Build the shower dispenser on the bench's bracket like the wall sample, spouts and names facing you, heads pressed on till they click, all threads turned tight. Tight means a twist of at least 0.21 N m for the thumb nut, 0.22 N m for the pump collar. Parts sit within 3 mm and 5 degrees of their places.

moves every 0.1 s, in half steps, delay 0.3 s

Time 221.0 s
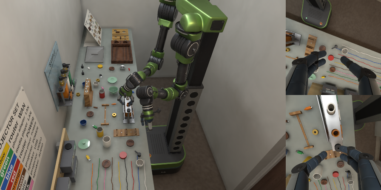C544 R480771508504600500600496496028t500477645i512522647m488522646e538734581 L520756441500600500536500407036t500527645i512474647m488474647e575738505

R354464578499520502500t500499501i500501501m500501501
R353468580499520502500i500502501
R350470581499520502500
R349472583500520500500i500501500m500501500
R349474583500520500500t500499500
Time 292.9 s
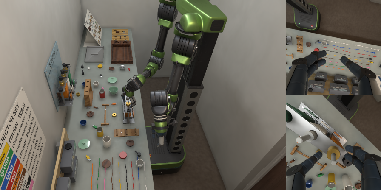C544 R489785517503600497577496436056t500463645i512537646m488536647e540735584 L530721394500600500520500402036t500527645i512474647m488474647e549731462

hold
R503498504500498500500t500505500i500495500m500495500
R503498504500492500500
R501498503500460500500t500505500i500495500m500495500
R499498502500424500500t500505500i500495500m500495500
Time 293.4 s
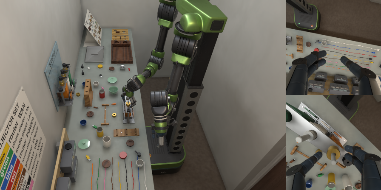C544 R489785516503600497577496436054t500464645i512536646m488535647e540735584 L530721393500600500520500402036t500527645i512474647m488474647e549731462

R499498502500394500500t500504500i500495500m500495500
R501498503500380500500t500503499i500498500m500497499
R502498501499376502500t500511497i500492498m500491498
R502498501499380502500t500503499i500498499m500497499
R501498503498412504500t500512497i500490498m500490498
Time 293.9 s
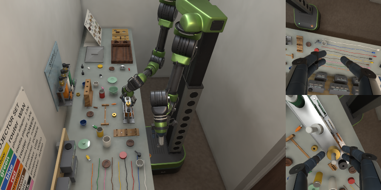C544 R489785516505600500598495480040t500471645i512528646m488528647e543737589 L530721393500600500520500402036t500527645i512474647m488474647e549731462

Rt500521492i500483496m500483495
Rt500529486i500477492m500477491
R504498502498500499500t500526487i500482493
R504498502498520499500t500528487i500479493m500476491
R504498502500538500500i500479492
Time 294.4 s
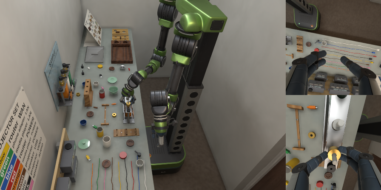C544 R489785516504600502594496534023t500480643i512520645m488521645e546738596 L530721393500600500520500402036t500527645i512474647m488474647e549731462

R505498503499550502500t500525489i500481494m500477492
R504498502499552502500t500526488i500481493m500477491
R504498502499550502500t500528486i500480492m500476490
R504500502500552500500i500481492
R504500502500572500500m500475490
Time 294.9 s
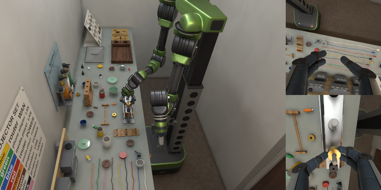C544 R489785516504600500599496510023t500479643i512519645m488521645e545738594 L530721393500600500520500402036t500527645i512474647m488474647e549731462

R504498497500590500500t500528487i500484494
R502498496500578500500
Ri500488496m500472489
Ri500488494m500474490
R498498490
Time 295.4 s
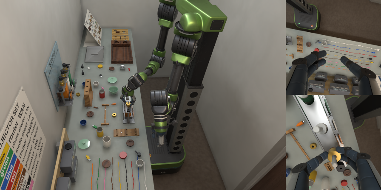C544 R489785518505600499595495468020t500481643i512512643m488523646e543737589 L530721394500600500520500402036t500527645i512474647m488474647e549731462

Rt500524489i500491496m500474491
hold
Rt500518493i500494498m500481494
Rt500506498i500498499m500493498
R499498488t500499500i500501500m500501500
Rt500498500i500502500m500502500
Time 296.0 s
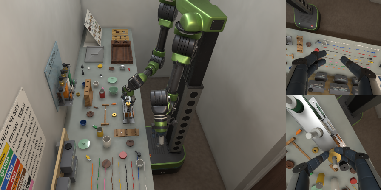C544 R490785518505600499591495459020t500481643i512511643m488524646e542736588 L530721394500600500520500402036t500527645i512474647m488474647e549731462

Rt500498500i500503500m500503500
Rt500497500i500504500m500504500
Rt500493501i500514502
Rt500491502i500518503
Rt500492502i500517503
Rt500498501i500507502
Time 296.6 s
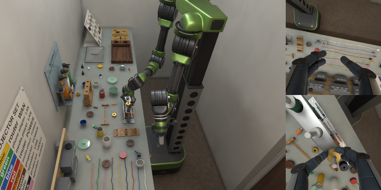C544 R490785517504600499591495459028t500476643i512515643m488528646e542736587 L530721394500600500520500402036t500527645i512474647m488474647e549731462

R502498505500496500500i500500501
R502492505500476500500i500497500
R501486503500454500500
R502480501499434502500
R502476501499430502500
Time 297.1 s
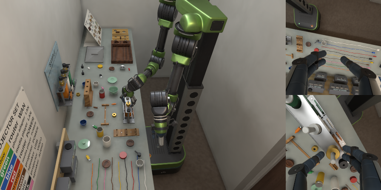C544 R489785516504600499592495462043t500469645i512530647m488529646e542736587 L530721393500600500520500402036t500527645i512474647m488474647e549731462

R501460503499446502500
R501444503500468500500
R496434503500482500500
R488432501498486499500
R469440499499480497500
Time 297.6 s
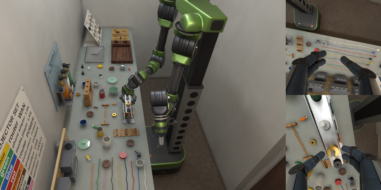C544 R489780516504600500600496497042t500470645i512529647m488529646e544737591 L530721393500600500520500402036t500527645i512474647m488474647e549731462

R448454500500472496500t500497500i500503500m500503500
R430478499500466496500
R423504500499462497500
R420540501498458499500
R421572503497454501500
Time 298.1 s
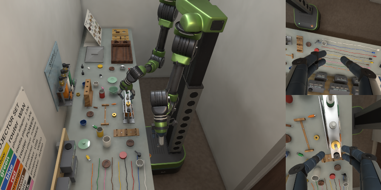C544 R484769516506600501599494511045t500468645i512530647m488530646e540736588 L530721393500600500520500402036t500527645i512474647m488474647e549731462

R426606506498452504500
R437630507497452505500
R451640508497456505500
R462638507497464505500
R476622507497474505500
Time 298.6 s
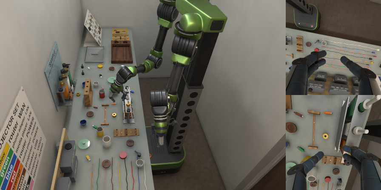C544 R467783516506600503590493543048t500467645i512532647m488532646e535735587 L530721393500600500520500402036t500527645i512474647m488474647e549731462

R488604505
R497582505
R503564504
R503542504
R504524502
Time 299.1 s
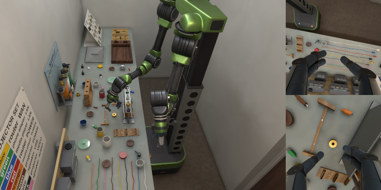C544 R461806517504600503581495558048t500467645i512532647m488532646e533735587 L530721393500600500520500402036t500527645i512474647m488474647e549731462

hold
hold
hold
hold
R503520504
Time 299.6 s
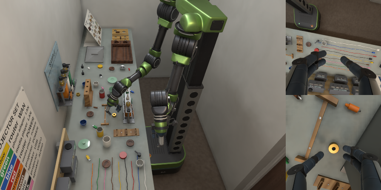C544 R462812517503600502581496558048t500467645i512532647m488532646e532734586 L530721393500600500520500402036t500527645i512474647m488474647e549731462

R503540504
R503548504
R503544504
R503528504
hold
hold
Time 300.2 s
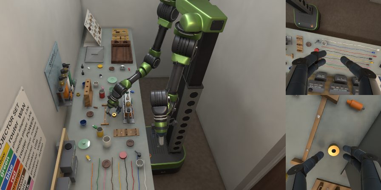C544 R462817517503600503581496559048t500467645i512532647m488532646e531734585 L530721393500600500520500402036t500527645i512474647m488474647e549731462

Rt500504500i500496500m500496500
Rt500512500i500488500m500488500
Ri500488500m500488500
Rt500503499i500497499m500498499
Rt500513496i500490497m500490497
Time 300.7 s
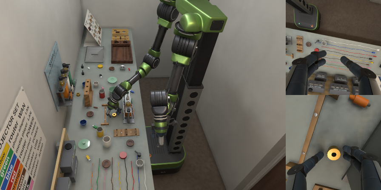C544 R462820517503600502581496558040t500471645i512528647m488528647e531734585 L530721393500600500520500402036t500527645i512474647m488474647e549731462

Rt500524489i500481493m500481493
Rt500531485i500474490m500475491
hold
Rm500476490
Ri500475490
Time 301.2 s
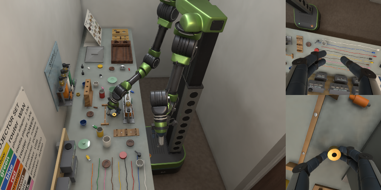C544 R462820517503600502581496558024t500480644i512521646m488521646e531734585 L530721393500600500520500402036t500527645i512474647m488474647e549731462

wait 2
R502474501
R501446503
R502412513500502500500
R508386527501506498500
R518366548502508496500
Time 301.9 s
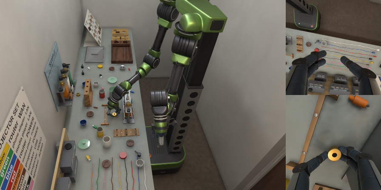C544 R462817517503600502581496558023t500480643i512521646m488521646e531734585 L530721393500600500520500402036t500527645i512474647m488474647e549731462

R529356565502512496500
R541356581502512496500
R551358591502514496500
R563366599502514496500
R572374599504514497500
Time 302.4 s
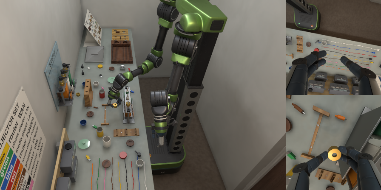C544 R465793525504600502584495554023t500480643i512521646m488521646e539737594 L530721393500600500520500402036t500527645i512474647m488474647e549731462

R577394598504512497500t500527487m500475490
R579418590
R567454574502502496500
R551488557500498496500
R531516535500496496500
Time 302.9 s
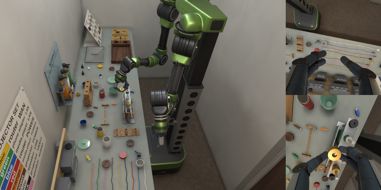C544 R478769543505600503588494547023t500480643i512521646m488520646e551739606 L530721393500600500520500402036t500527645i512474647m488474647e549731462

R516530520
R507528508
R504520505
R503512504
hold
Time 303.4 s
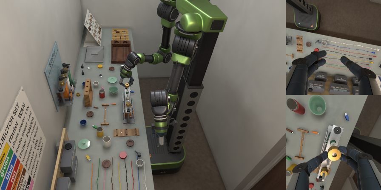C544 R485771550507600503587492548023t500480643i512521646m488520646e558738612 L530721393500600500520500402036t500527645i512474647m488474647e549731462

hold
hold
hold
R504516502
R505534503
R504548505
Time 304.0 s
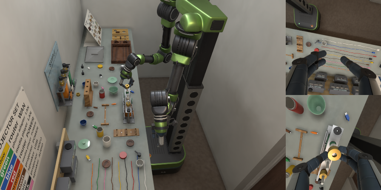C544 R485772551508600503587492548023t500480643i512521646m488520646e558738613 L530721393500600500520500402036t500527645i512474647m488474647e549731462

R503552504
R501546503
R501536503
R501522503
hold
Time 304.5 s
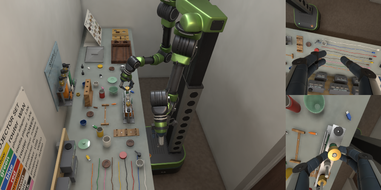C544 R485780551508600503587492548023t500480643i512521646m488520646e560738614 L530721393500600500520500402036t500527645i512474647m488474647e549731462

R503504504499500502500
hold
hold
hold
R501502503500542500500
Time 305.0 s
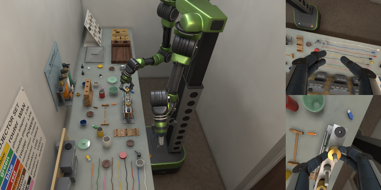C544 R485783551507600503587492548023t500480643i512521646m488520646e561738615 L530721393500600500520500402036t500527645i512474647m488474647e549731462

R501504503500584500500t500526488
R500504504500620500500
R502502505500634500500
R502502505502640501500
R502502505502640501500
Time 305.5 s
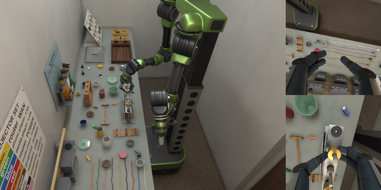C544 R485784551509600501598491517023t500480643i512520646m488520646e559738614 L530721393500600500520500402036t500527645i512474647m488474647e549731462

R502502505502642501500
R504502505502634501500t500520492i500481493m500482493
R504498502505598503500t500507498i500493498m500493498
R504496500507550504500t500499500i500501500m500501500
R503496499507482504500t500498500i500502500m500502500
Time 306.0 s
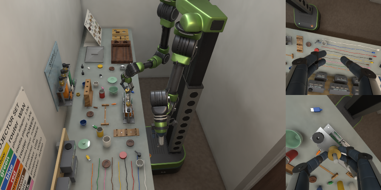C544 R485784552505600493571492430023t500480643i512521646m488520646e552739607 L530721393500600500520500402036t500527645i512474647m488474647e549731462

R503496499504424502500t500498500i500503500m500503500
R502498501502384501500
R502498501502364501500t500499500
R502498501502358501500
R502498501499356502500t500500499
